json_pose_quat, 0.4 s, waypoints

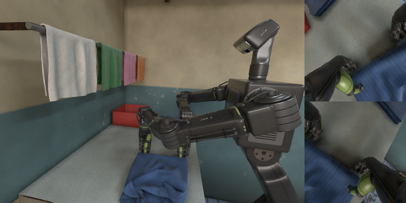R 306 -43 37, -5 53 -85, 7 -84 -53, 50, tips 15 14 124, 21 79 126, 4 79 125, -13 80 122, -27 81 109. L 492 -30 36, -6 52 -85, -8 85 53, 50, tips 15 -14 124, 21 -79 125, 4 -80 125, -12 -80 121, -28 -82 109. Base. Camera 288 712 487, 23 -95 -21, -97 -25 4
{"right": {"position": [0.306, -0.043, 0.037], "rotation": [0.276, -0.960, -0.042, 0.012], "gripper": 0.050, "thumb": [0.015, 0.014, 0.124], "index": [0.021, 0.079, 0.126], "middle": [0.004, 0.079, 0.125], "ring": [-0.013, 0.080, 0.122], "little": [-0.027, 0.081, 0.109]}, "left": {"position": [0.492, -0.030, 0.036], "rotation": [0.018, 0.048, -0.961, -0.273], "gripper": 0.050, "thumb": [0.015, -0.014, 0.124], "index": [0.021, -0.079, 0.125], "middle": [0.004, -0.080, 0.125], "ring": [-0.012, -0.080, 0.121], "little": [-0.028, -0.082, 0.109]}, "base": [0.000, 0.000, 0.000]}

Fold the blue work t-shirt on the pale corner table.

{"right": {"position": [0.306, -0.041, 0.035], "thumb": [0.015, 0.015, 0.124], "little": [-0.027, 0.082, 0.109]}, "left": {"position": [0.491, -0.024, 0.029], "gripper": 0.051}}
